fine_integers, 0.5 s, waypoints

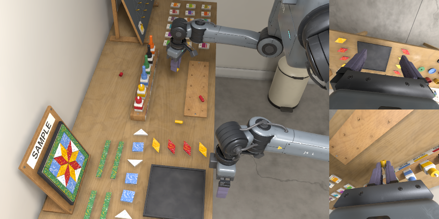R 418 -323 117, 6 -2 -100, 42 91 0, 15. L 220 290 209, 0 0 -100, 0 100 0, 94. Base. Camera 335 842 1119, 7 -67 -74, -99 -11 0
41754,-32251,11688,6546,30065,-173,1457,22038,28992,20868,1,-31410,10,9400,0,0,0

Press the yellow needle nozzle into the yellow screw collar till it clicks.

48890,-25998,13132,165,23126,-49,0,22033,28996,20874,0,-31415,-5,9400,40,10,0
